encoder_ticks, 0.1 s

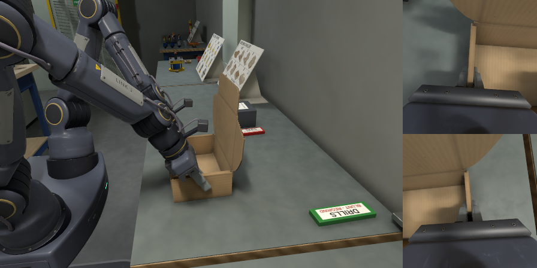R joints -16 25 4 119 -72 28 74, 482 -113 48, 52 2 -86, 5 -100 0, 9. L joints -22 28 -2 124 -83 28 94, 460 116 21, 52 3 -86, 5 -100 0, 10. Torso joints 450. Base. Camera 432 -674 462, 7 90 -43, 99 -10 -3
1864,2333,2091,3403,1231,2370,2890,9,1799,2363,2030,3457,1103,2370,3112,10,450,0,0,2048

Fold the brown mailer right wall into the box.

1861,2333,2086,3399,1220,2370,2905,0,1793,2381,2011,3472,1015,2352,3200,8,448,0,0,2048
